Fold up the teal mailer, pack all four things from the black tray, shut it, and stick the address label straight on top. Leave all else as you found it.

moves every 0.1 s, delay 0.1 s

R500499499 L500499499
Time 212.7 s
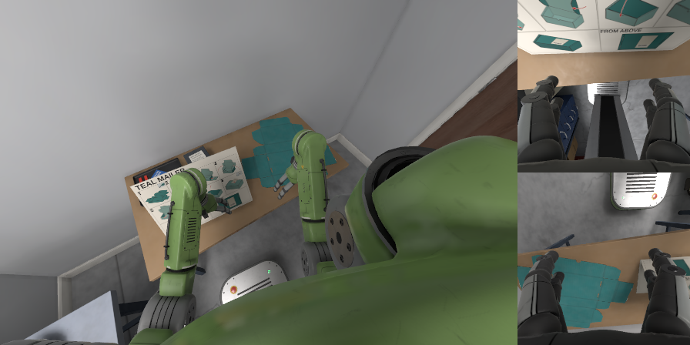C558 R537669336500600500408500460126t518426647i518574647m482574647r482426647e540632263 L453678309500600500592500540126t518574647i518426647m482426647r482574647e450636235

B500498500
B499494501
B498487502
B497481502
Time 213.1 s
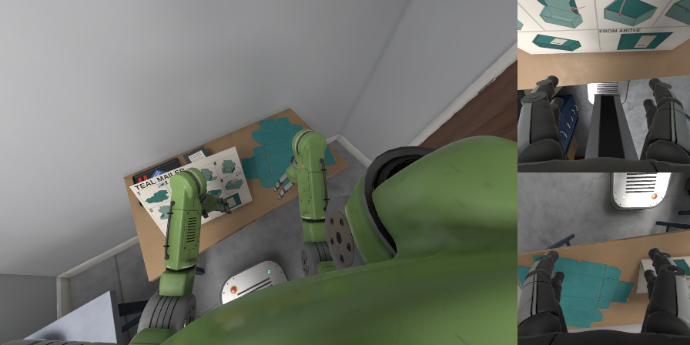C558 R537669336500600500408500460126t518426647i518574647m482574647r482426647e541632263 L454678309500600500592500540126t518574647i518426647m482426647r482574647e451636235

B496474503
B495468504
B495463505
B494458505
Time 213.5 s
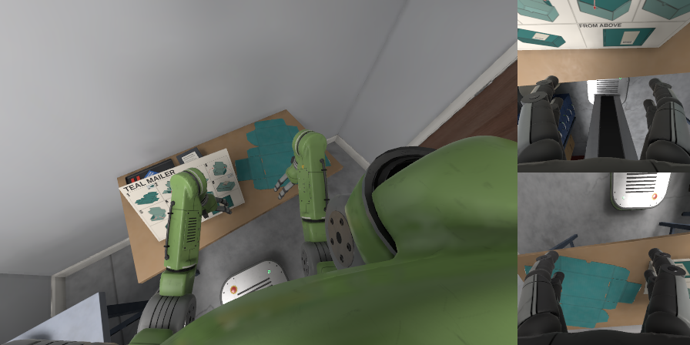C558 R537669336500600500408500460126t518426647i518574647m482574647r482426647e539632263 L454678309500600500592500540126t518574647i518426647m482426647r482574647e449636235

B494454506
B493450506
B493446507
B492442507
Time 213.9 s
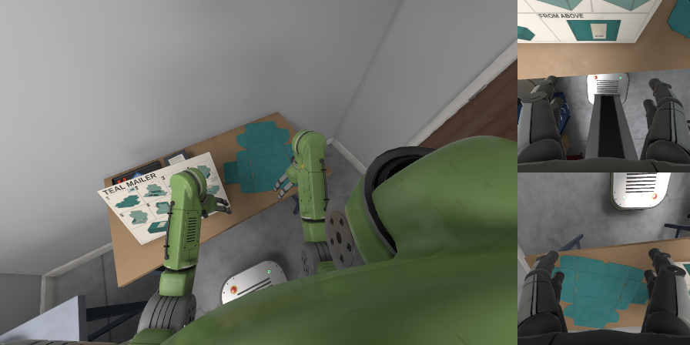C558 R537669336500600500408500460126t518426647i518574647m482574647r482426647e538632262 L454678309500600500592500540126t518574647i518426647m482426647r482574647e448636235

B492440507
B491438508
L501500499 B491437508
B491436508
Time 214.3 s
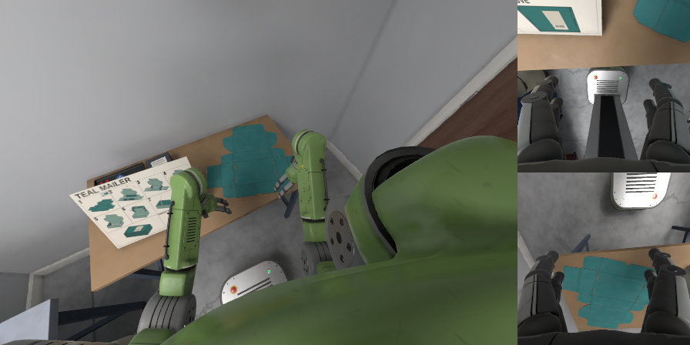C558 R537669336500600500408500460126t518426647i518574647m482574647r482426647e537632262 L453678309500600500592500540126t518574647i518426647m482426647r482574647e447636235

B491436508
B491437508
B492439507
B492441507
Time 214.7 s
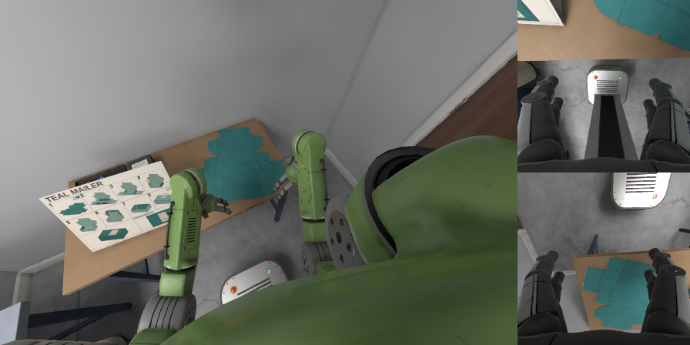C558 R537669336500600500408500460126t518426647i518574647m482574647r482426647e540632263 L453678309500600500592500540126t518574647i518426647m482426647r482574647e450636235

B492443507
B492446507
B493450506
B494455506
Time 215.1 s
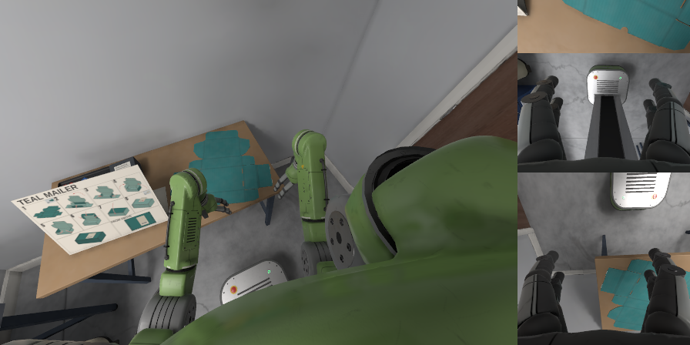C558 R537669336500600500408500460126t518426647i518574647m482574647r482426647e537632262 L453678309500600500592500540126t518574647i518426647m482426647r482574647e447636234

B494459505
B495465505
B496470504
B497476503
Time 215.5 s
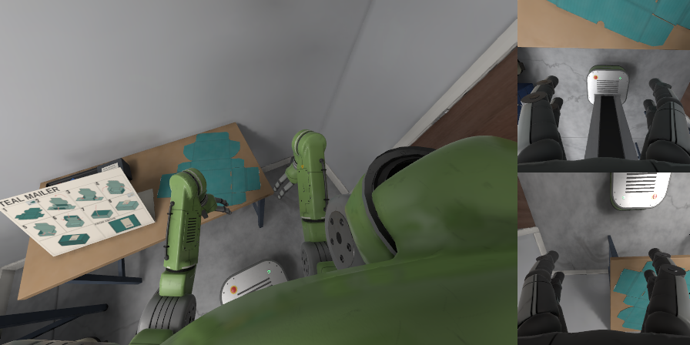C558 R536669336500600500408500460126t518426647i518574647m482574647r482426647e538632262 L453678309500600500592500540126t518574647i518426647m482426647r482574647e448636234

B497482502
B498489501
B499495501
R498499498
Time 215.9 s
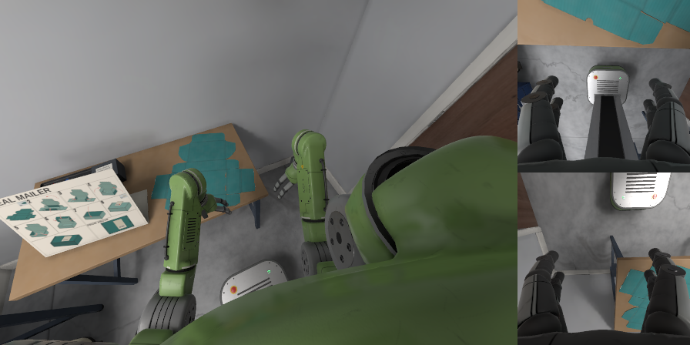C558 R536669335500600500408500460126t518426647i518574647m482574647r482426647e539632263 L453678309500600500592500540126t518574647i518426647m482426647r482574647e449636234

hold
hold
hold
hold
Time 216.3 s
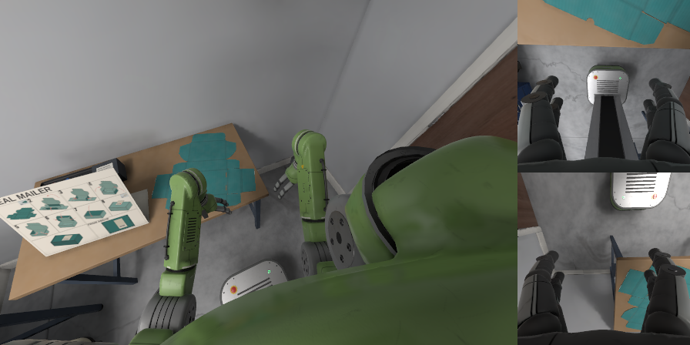C558 R537669336500600500408500460126t518426647i518574647m482574647r482426647e541632263 L454678309500600500592500540126t518574647i518426647m482426647r482574647e451636235

R484498512499489499500t500504500i500496500m500496500r500504500e498492515 L487495516504494500500t500496500i500504500m500504500r500496500
R465495525498477498500t500507502i500490503m500490503r500510503 L471490533508488500500t500493502i500510503m500510503r500490503
R456494531497473498500t500501500i500499500m500499500r500501500 L464488540510486500500t500499500i500502500m500502500r500498500
R455495531497473498500t500504501i500494502m500494502r500506502 L464489541510486500500t500496501i500507502m500507502r500493502
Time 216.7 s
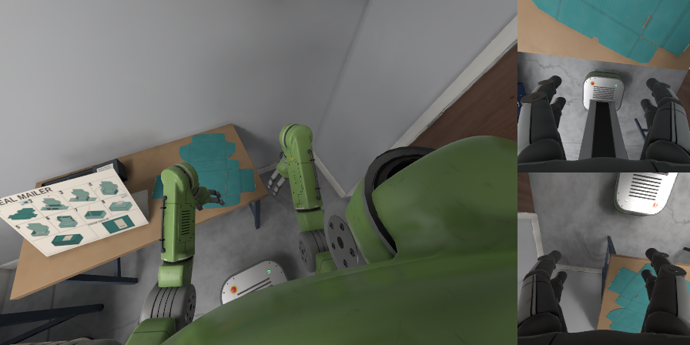C558 R527669343502600498419500441121t518431648i518568648m482568648r482432648e539630270 L445676319500600507587497550122t518569648i518432648m482432648r482568648e449637240

R456494530498473498500t500512502i500482503m500482503r500519503 L465489540510486500500t500488503i500519504m500519504r500481504
R457494529498473498500t500501500i500499500m500499500r500501500 L466488539510486501500t500499500i500501500m500501500r500499500
R458493528498473498500t500495498i500507497m500507497r500493497 L466487538510486501500t500505498i500492497m500492497r500508497
R458493528498473499500 L466488538511486501500
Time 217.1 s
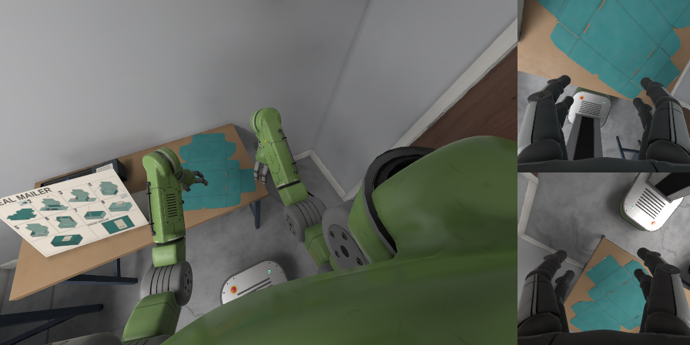C558 R509667356508599494449499414109t518436649i518561650m482561650r482440650e532624287 L431672337497598520574489566109t518564649i518440650m482440650r482560650e446637251

R458494529498473499500 L466488539511485501500
R458494530498473498500r500497499e471472535 L467488539510486501500e494498514
R457494530498473498500 L467488540510486500500e487492526
R460493527499475499500 L466488540510486500500
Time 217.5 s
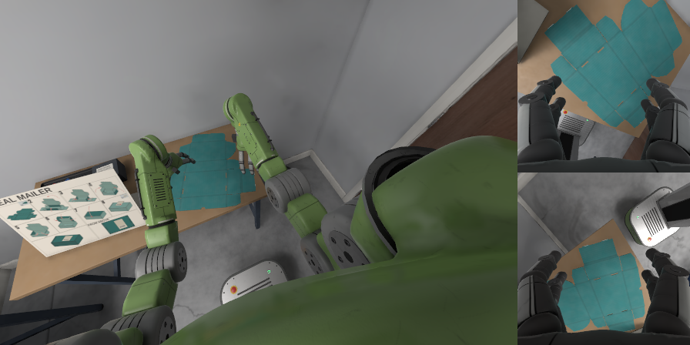C558 R491665369514599493487495401124t518430646i518569647m482569647r482431647e520615303 L416667355491594533559478578124t518570647i518430647m482430647r482570647e441634262

R475495516500485500500 L466488539511486501500
L467487539511486501500
R501499498501499501500 L469487538511486501500
L469486538511486501500
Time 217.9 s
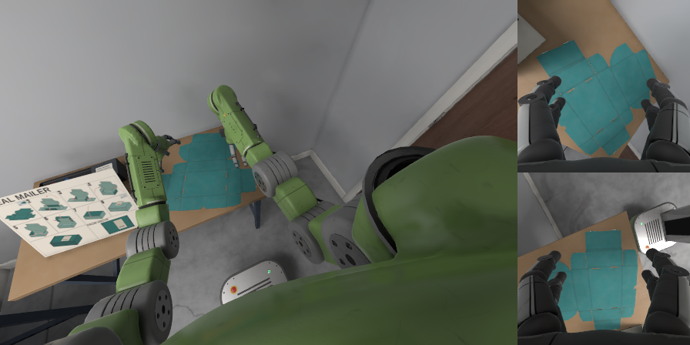C558 R483663375516599495505494400124t518430646i518570647m482570647r482430647e513608311 L401661373483588543541466585125t518570647i518430647m482430647r482570647e436628272

L468488539511486501500
L467489540510486500500
L467489541510485500500
L469489538510486501500
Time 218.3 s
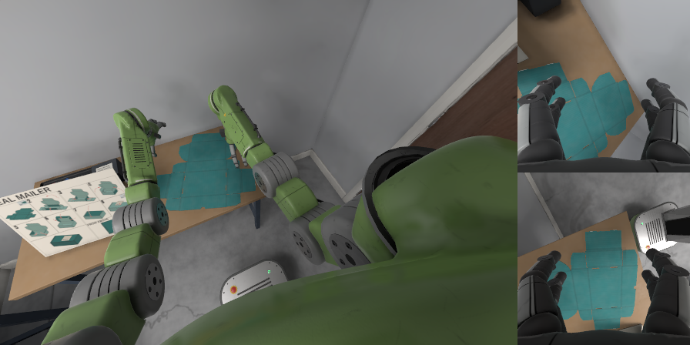C558 R482663375516599496506495400124t518430646i518570647m482570647r482430647e512608311 L388657389474582550525456586125t518570647i518430647m482430647r482570647e429618285

L482492522507492501500
R501498498
hold
L502498497
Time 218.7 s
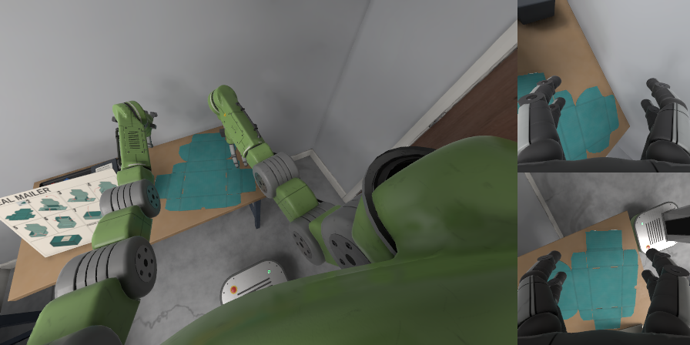C558 R483663375516599496505495400124t518430646i518570647m482570647r482430647e513608310 L380654399467578554514448584125t518570647i518430647m482430647r482570647e426608292

hold
hold
L500500499
hold
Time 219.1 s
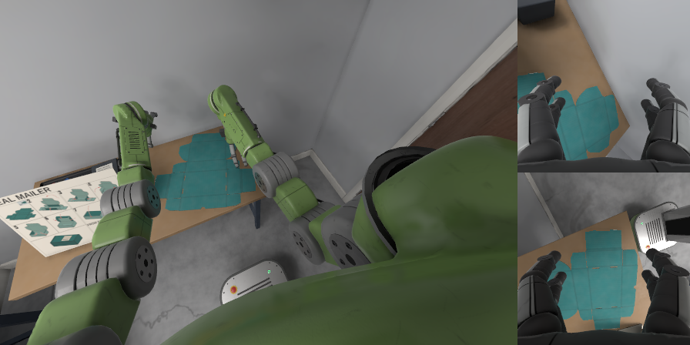C558 R483663375516599496505495400124t518430646i518570647m482570647r482430647e512608311 L379654399467577554515448584125t518570647i518430647m482430647r482570647e426609292

hold
hold
R501499498
R501502498 L501502498
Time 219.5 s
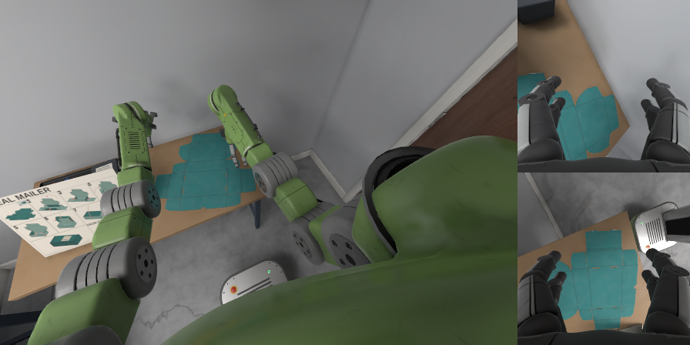C558 R483663375516599496505495400124t518430646i518570647m482570647r482430647e512608311 L379654399467577554515448584125t518570647i518430647m482430647r482570647e426609292

R501508499e499505503 L501507498e500506502
R501514499e499512503 L501513498e500514502
R500519499e499518503 L501519499e499517502
R500523499e499522503 L500522499e499517502
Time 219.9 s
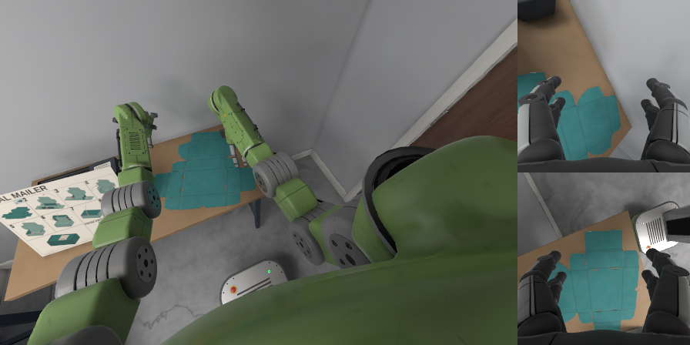C558 R483663375516599496505495400124t518430646i518570647m482570647r482430647e512607311 L379655399467577554515448584125t518570647i518430647m482430647r482570647e426608292

R501524499e499523503 L500523499e499518502
R501522499e499522502 L501522498e499519502
R501520498e499521502 L501520498e500519502
R501519498e499520502 L501520498e500519502
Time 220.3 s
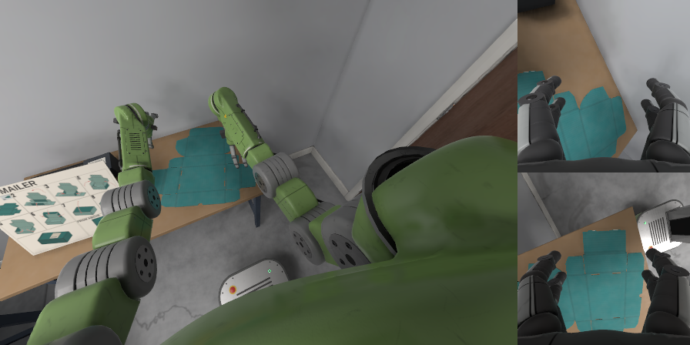C558 R483665375516599495505495400124t518430646i518570647m482570647r482430647e513608311 L379656399467577554515448584125t518570647i518430647m482430647r482570647e426609292

R500522498e499521503 L501521498e499518502
R500520499e498520503 L501520498e499517502
R501519499e499520503 L500519498e499517502
R501519499e499520503 L500519498e499517502
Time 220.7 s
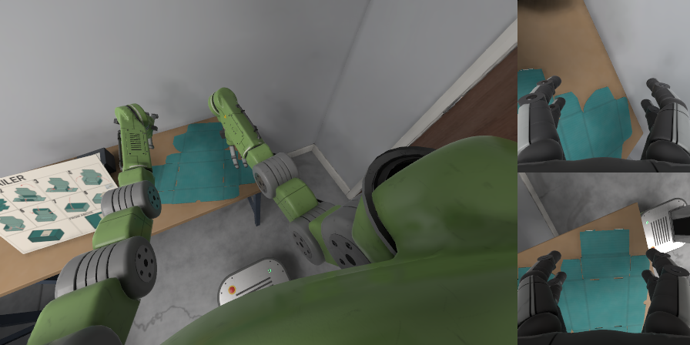C558 R483665375516599496505495400124t518430646i518570647m482570647r482430647e512607311 L380656399467577554515448584125t518570647i518430647m482430647r482570647e426608292

R501518499e499519503 L501517498e499517502
R500517499e499518503 L501516499e500517502
R501520499e499520502 L501519499e499518502
R501521499e499521502 L501521498e499518502
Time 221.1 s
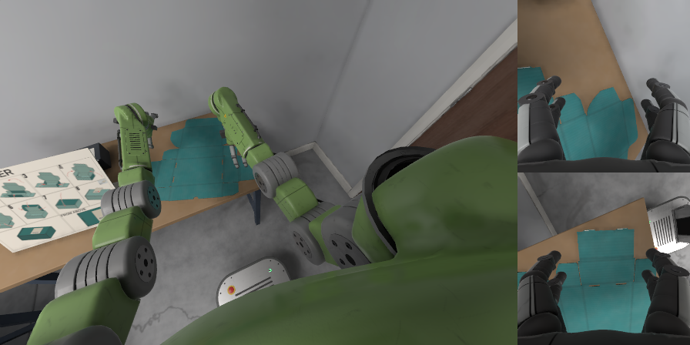C558 R483664375516599496505495400124t518430646i518570647m482570647r482430647e512607311 L379655399467577554515448584125t518570647i518430647m482430647r482570647e426608292

R501519499e499519502 L501519498e500517502
R500517499e499518502 L500517499e499516502
R500515498e499518502 L500515499e499517502
R501511498e499515502 L501511498e499515502
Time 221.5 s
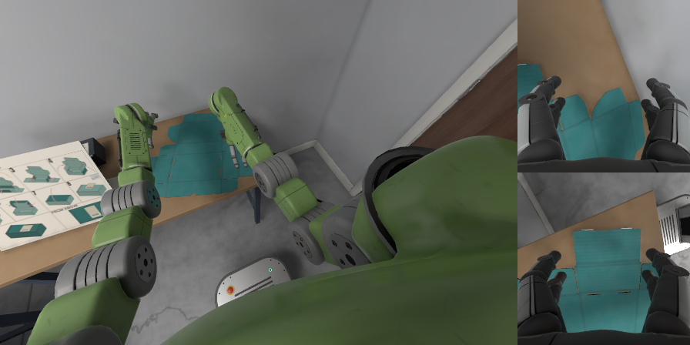C558 R483664375516599496505495400124t518430646i518570647m482570647r482430647e512607311 L379655399467577554515448584125t518570647i518430647m482430647r482570647e426608292

R501505499 L501504498
hold
hold
hold
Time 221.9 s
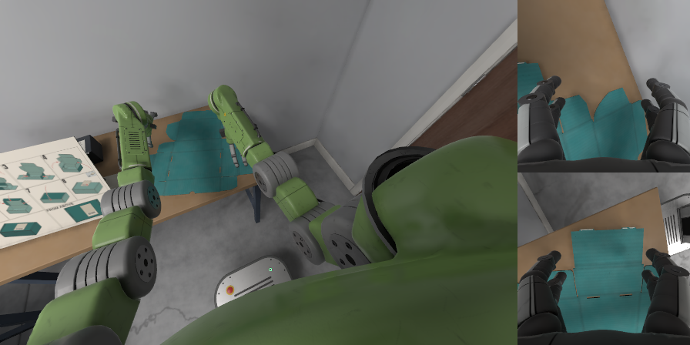C558 R483663375516599496506495400124t518430646i518570647m482570647r482430647e512607311 L379654399467577554515448584125t518570647i518430647m482430647r482570647e426609292

hold
R500512499500499500500 L499512499500499500500
R499523500 L499524499
R499522500 L499522498
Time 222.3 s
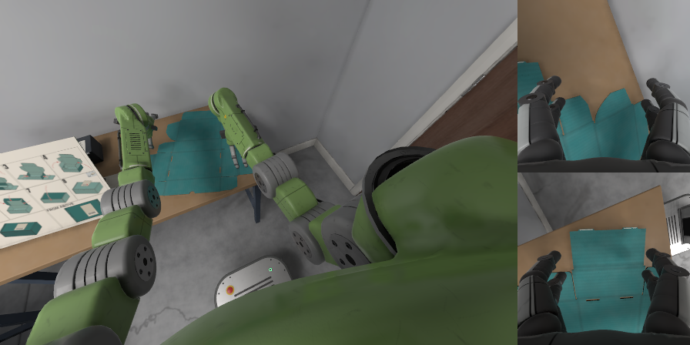C558 R482667375516599495506494400124t518430646i518570647m482570647r482430647e512609311 L379658399466578553514448584125t518570647i518430647m482430647r482570647e426609293

R500514500500500500500 L500513499
R501510499 L501510498
R501508498 L501509497
R501507498 L501510497
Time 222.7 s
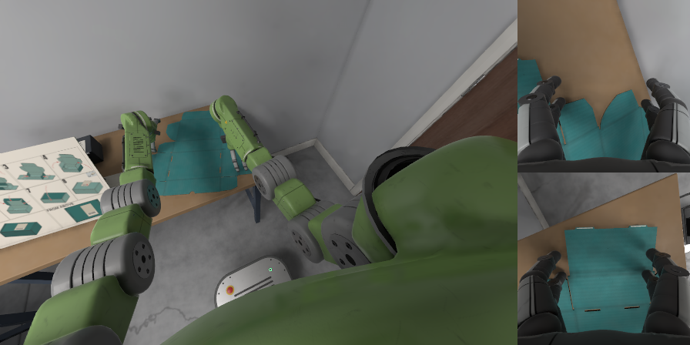C558 R482673376516599496506495400124t518430646i518570647m482570647r482430646e512612312 L379663400466577554514448584125t518570647i518430647m482431647r482570647e426609293

hold
R500506500r500503501
Lm500496499
R500505499 L501508499
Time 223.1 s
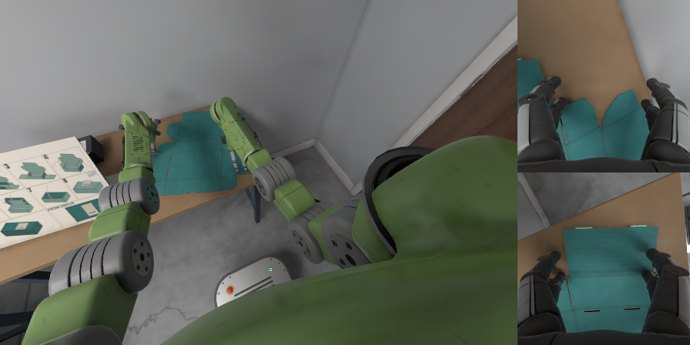C558 R482673377515599498506497400124t518430646i518570647m482570647r482429646e512613312 L378664400466578553514449585125t518570647i518430647m482433647r482570647e425608295

R501502497r500503501 L502504498m500495499
R502499495r500503502 L504501496
R505498493497498499500 L507499490501498500500m500494499
R509498491498497499500 L509499482501496500500m500493498
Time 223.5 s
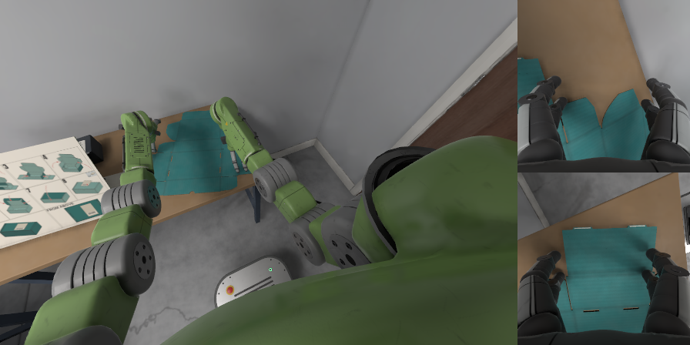C558 R482673375516599497507496400124t518430646i518570647m482570647r482427646e513613310 L379663398466578553514449585125t518570647i518430647m482432647r482570647e426609293

R513498490499496500500r500506502 L511499475501495500500
R515499490499495500500 L512499470501495500500
R516500489499494499500 L513500468501494500500
R516500489499493499500r500501500 L514501468500494500500
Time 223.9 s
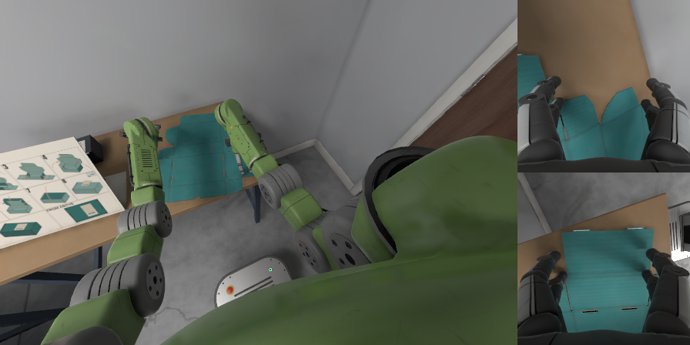C558 R487672372516599497512495401124t518430646i518570647m482570647r482431647e516615306 L383663390463577551509448585125t518570647i518430647m482429646r482570647e430621284

R516500489499494500500 L515501467500494500500
R517500490499494500500 L515501465500493500500m500498499
R516500489500494499500r500501500 L515501465500493499500
R515500489500494499500r500501500 L516501466500493499500
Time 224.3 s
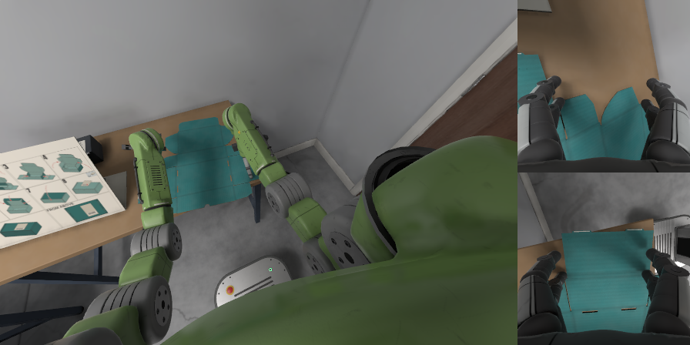C558 R495672367516599498523495403124t518430646i518570647m482570647r482431647e521617301 L389663374458577548500447585125t518570647i518430647m482429646r482570647e436631273

R515500489499494500500r500499500 L515501466500493500500
R514500490499494500500 L515501466499494500500m500498499
R513500490500494500500 L515501468499494500500
R512500491500495499500r500501500 L514500470500494500500
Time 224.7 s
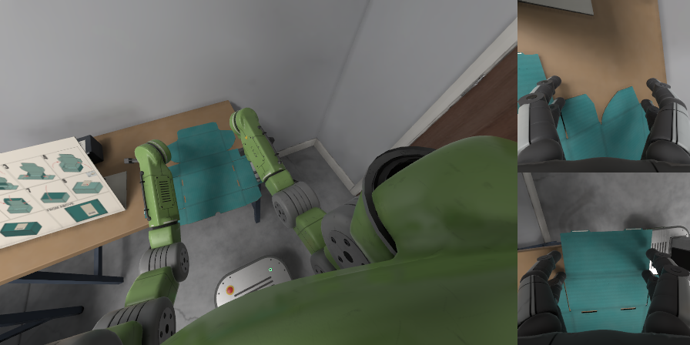C558 R501672363516599500532494405124t518430647i518570647m482570647r482429647e525618295 L395663359454577543492448585125t518570647i518430647m482430646r482570647e441638262

R509500492500496499500 L511500476500495500500
R507500494500497500500 L508500483500496500500
R506500495500497500500 L507500487m500498500
R505500496 L506500489499498500500
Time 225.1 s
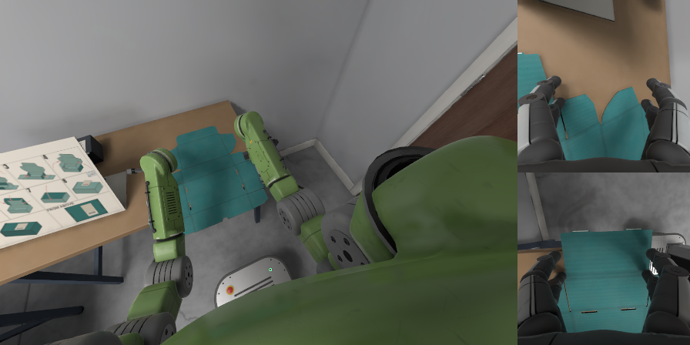C558 R504672360516599501538495408124t518430646i518570647m482570647r482430646e528619290 L399663351451577541487447584125t518570647i518430647m482430646r482570647e444641255

L503500492
L501500497
hold
R500498499 L500499499
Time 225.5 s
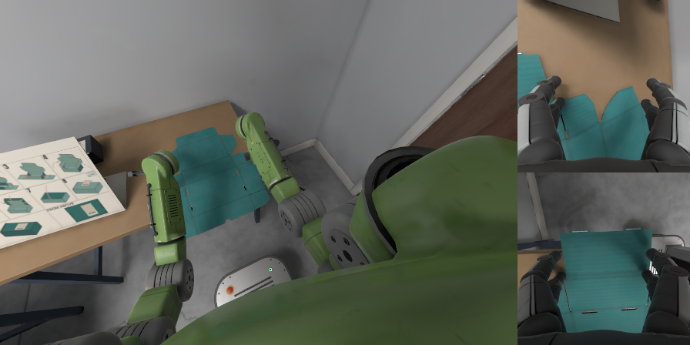C558 R505672359516599501539495408124t518430646i518570647m482570647r482429646e528619289 L400663348450577539485448584125t518570647i518430647m482429647r482570647e445642253

R501491501r500501501 L498493500
R502484503500499500500 L496486501
R502487503 L496488501m500501500
hold
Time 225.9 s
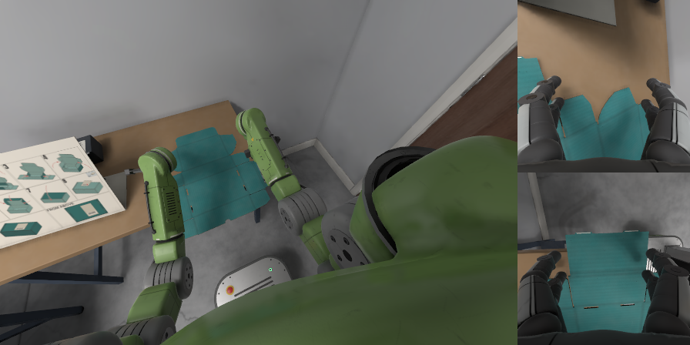C558 R506668360516599501539495408124t518430646i518570647m482570647r482430647e528617290 L399660349450577539485448584125t518570647i518430647m482428646r482570647e444641254

R500499499 L500499499m500502500
hold
Rr500500499
hold
hold
R500499498r500499500
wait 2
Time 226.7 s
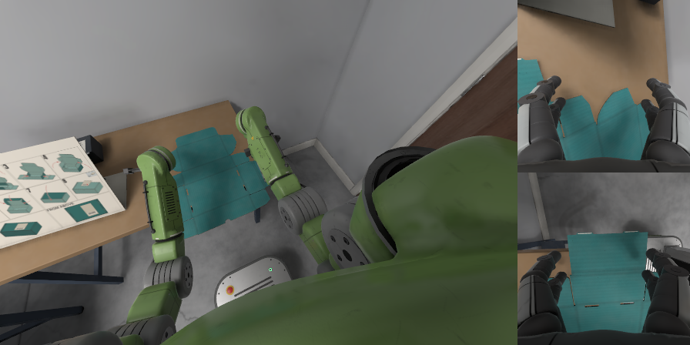C558 R506668360517599501539494408124t518430646i518570647m482570647r482431646e528616290 L399659349450577539485448584125t518570647i518430647m482430646r482570647e444640254

hold
B496500500
B483499501
B468497502
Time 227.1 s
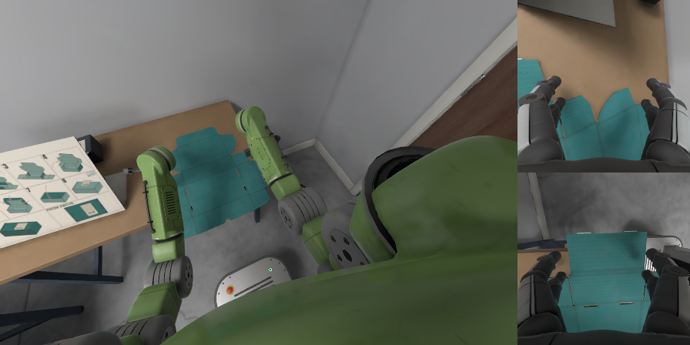C558 R506668360517599501539494408124t518430646i518570647m482570647r482430647e528616289 L399659348450578539485448584125t518570647i518430647m482430646r482570647e444640254

B460495502
B463496502
B476498501
hold
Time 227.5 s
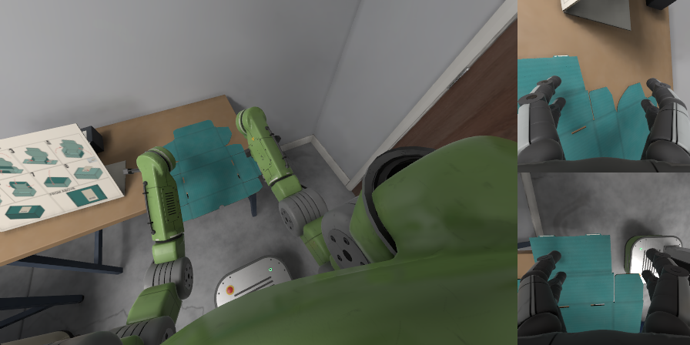C558 R506667360516599502539495408124t518430646i518570647m482570647r482430647e528616291 L399658349450577540486447584125t518570647i518430647m482430646r482570647e444641255

hold
hold
hold
hold
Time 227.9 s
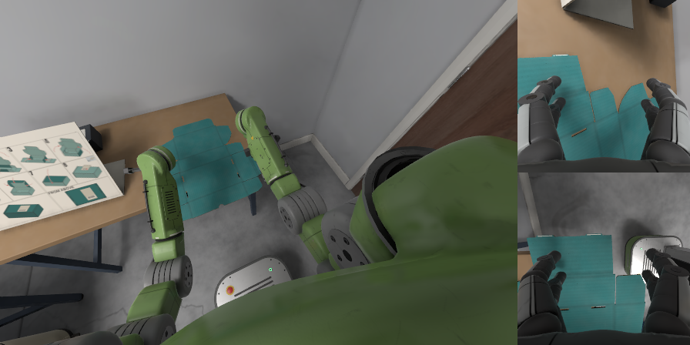C558 R506668360517599501539494408124t518430646i518570647m482570647r482430647e529616289 L399660348450578539485449584125t518570647i518430647m482430646r482570647e445640253

hold
hold
hold
hold
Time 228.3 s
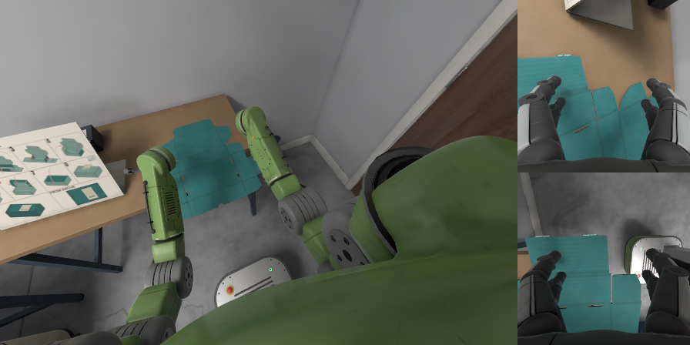C558 R506667360516599501539495408124t518430646i518570647m482570647r482430647e528616291 L399659349450577539485448584125t518570647i518430647m482430646r482570647e444641255

hold
R483493487507499507500t500505500i500495500m500495500r500505500 L513500501501485493500t500498501i500503501m500503501r500497501
R465486474514499514500t500511500i500489500m500489500r500511500 L526501503503471486500t500493502i500511503m500511503r500489503
R459484469516499516500t500512500i500488500m500488500r500512500 L531501504503466484500t500498500i500504501m500504501r500496501
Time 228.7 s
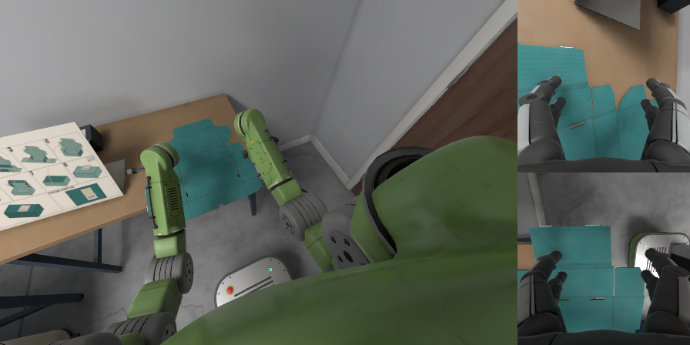C558 R503667358513599505540500408121t518431647i518568647m482568647r482431647e529618286 L401660348450579535476449582124t518570647i518430647m482431647r482570647e445639256

R460487469516499516500t500508500i500488500m500488500r500511500 L530502505503465484500t500493501i500511502m500511502r500489502
R466492468516499514500t500505500i500488500m500488500r500512500 L529503506503465484500t500501499i500498499m500498499r500502499
R474498465515499512500t500504500i500488500m500488500r500512500 L528504506503466483500t500503499i500495498m500494498r500505498
R483505461515499510500t500505500i500488500m500488500r500512500 L528503506503466483500
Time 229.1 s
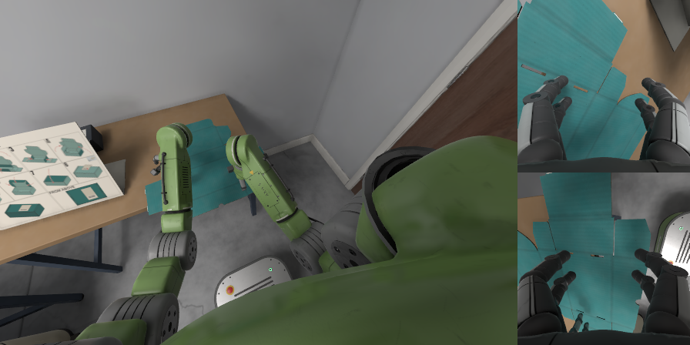C558 R485661346491595530538531413093t518444647i518553647m482553647r482446647e536627270 L414661351458589515427457553108t518564648i518440649m482440649r482560649e446632270

R491510458515500509500t500507500i500488500m500488500r500512500 L529502505503466483500
R495514463512500507500t500509500i500488500m500488500r500512500 L529502504503466483500
R497518473509499504500t500509500i500489500m500489500r500512500 L527502504503466483500i500499500r500501500
R498523485t500509500i500495500m500495500r500505500 L526504504503467484500
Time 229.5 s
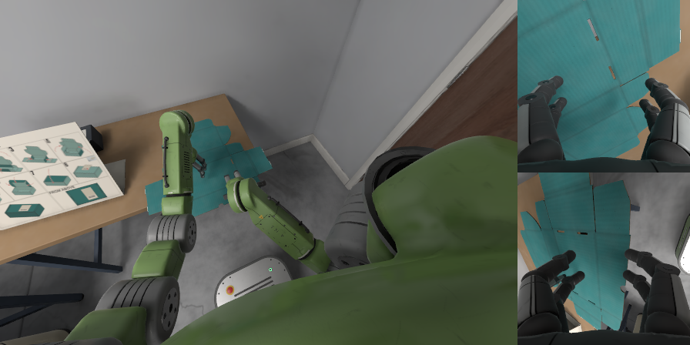C558 R479666329479583551533555423067t518453647i518537647m482537647r482462647e552633256 L429663353481598501402481499120t518568647i518433647m482432646r482567647e446626279

R499525495501500501500t500509500i500496500m500496500r500505500 L524506504503470485500
R500516499t500511500 L516512502502479489500
R500505499t500505499i500490498m500490498r500510498 L508517500501489494500
Rt500501500i500499500m500499500r500501500 L503512499
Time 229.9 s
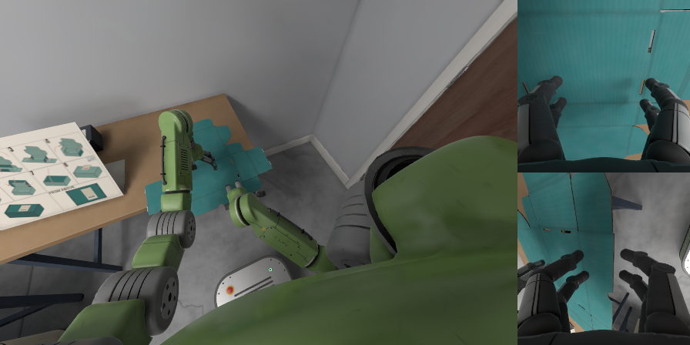C558 R479674327478582553532557425050t518466647i518532647m482532647r482468647e557635253 L438668355499600499407499462121t518568647i518432647m482432646r482568647e445626281

Rt500502500i500498500m500498500r500502500
Ri500503501m500503501r500497501
Rt500503500i500502500m500502500r500498500
hold
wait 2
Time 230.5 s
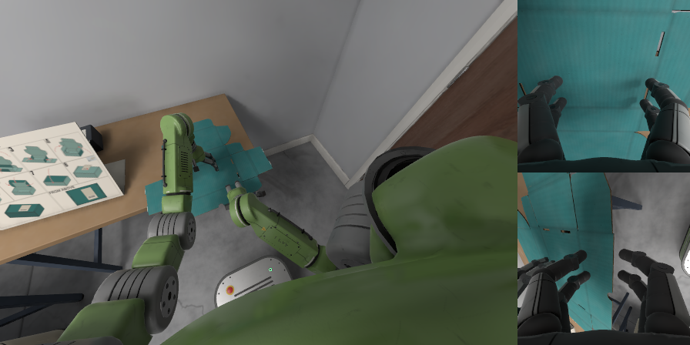C558 R478674327478582553532557425046t518469647i518531646m482531646r482469646e557635253 L439670355500600500408500461121t518568647i518432647m482432646r482568647e445628281

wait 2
R498500504 L500506497
R495500510 L500513496
R494498512 L500515497
R495494511 L500512499501499500500
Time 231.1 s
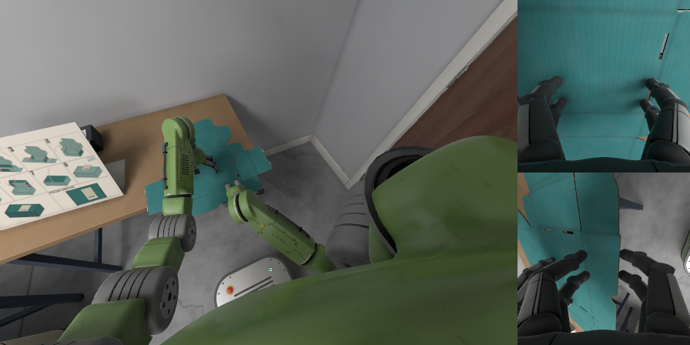C558 R477674330478582553532557425046t518469647i518531646m482531646r482469646e555635254 L439674354500600500408500461121t518568647i518432647m482432646r482568647e445629280

R496487508 L500511499
R496480506 L499511498
R496476508 Lt500498500
R495475511i500497500m500497500 Lt500498501r500498501
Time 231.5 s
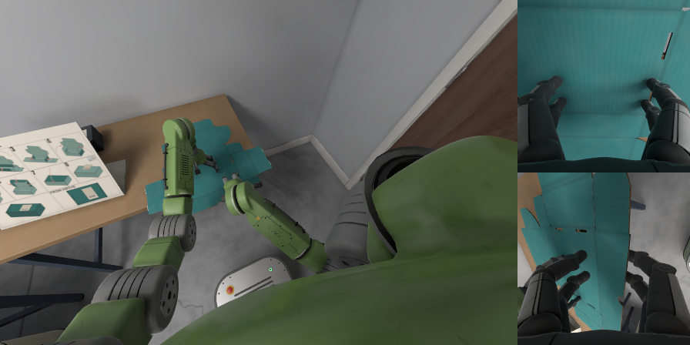C558 R476669334478582553532557425049t518469647i518533647m482533647r482469646e550635257 L438674356500600501408500460122t519570646i518432646m482432646r482569646e445629281

R493476515500500501500 Lt500497501
R491479518i500494499m500494499
R489484521i500493499m500493499 Lr500497501
R488488524i500492499m500492499
